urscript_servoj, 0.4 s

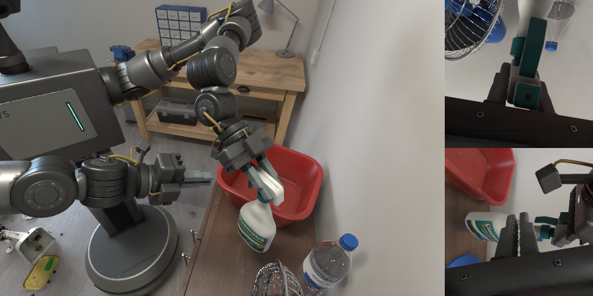R joints 111 -8 -111 87 -4 -4 -154, 496 300 372, 14 90 -40, 5 40 92, 5. L joints -42 126 52 122 -58 -32 158, 614 392 404, 85 13 -51, -15 99 0, 24. Torso joints 757. Camera 776 166 767, -61 39 -69, 53 85 1
servoj([1.9388, -0.1463, -1.9440, 1.5225, -0.0702, -0.0715, -2.6943]) # right
rq_move(243) # right
servoj([-0.7345, 2.1989, 0.9032, 2.1306, -1.0087, -0.5637, 2.7542]) # left
rq_move(200) # left
set_torso([0.757])

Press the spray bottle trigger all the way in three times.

servoj([1.8253, -0.2057, -1.9223, 1.4206, 0.0809, -0.1568, -2.7886]) # right
rq_move(255) # right
servoj([-0.6442, 2.0682, 0.9289, 2.2159, -0.9623, -0.4748, 2.5820]) # left
rq_move(255) # left
